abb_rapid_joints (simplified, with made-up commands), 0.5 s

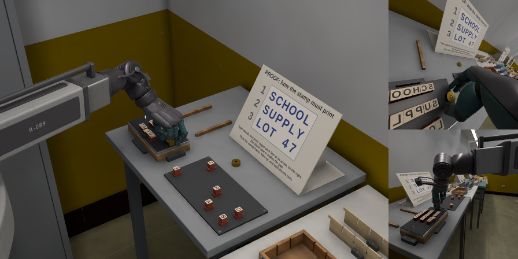R joints -28 84 63 -36 -74 78, 614 194 53, -1 0 -100, 74 -68 -1, 33, tips 15 24 122, 23 71 123, 6 72 123, -8 31 78, -18 32 70. Torso joints 693. Base. Camera 175 -1033 963, 32 76 -56, 91 -41 -4
MoveAbsJ [-28.4,83.8,62.7,-35.7,-74.0,77.9], v10, fine, tool0;
g_MoveTo 32.9;
Set_thumb [14.6,23.6,121.7];
Set_index [23.4,71.3,123.2];
Set_middle [6.5,71.5,123.1];
Set_ring [-8.3,31.4,77.8];
Set_little [-18.3,32.4,70.1];
Set_torso [692.7];
Set_base [0.0,0.0,0.0];

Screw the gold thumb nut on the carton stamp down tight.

MoveAbsJ [-23.0,83.2,14.7,-21.9,-52.3,38.5], v400, fine, tool0;
g_MoveTo 19.4;
Set_thumb [14.6,29.2,121.8];
Set_index [23.4,62.7,123.3];
Set_middle [6.5,64.1,123.1];
Set_ring [-8.3,31.3,77.4];
Set_little [-17.4,32.3,70.1];
Set_base [0.2,0.0,0.0];
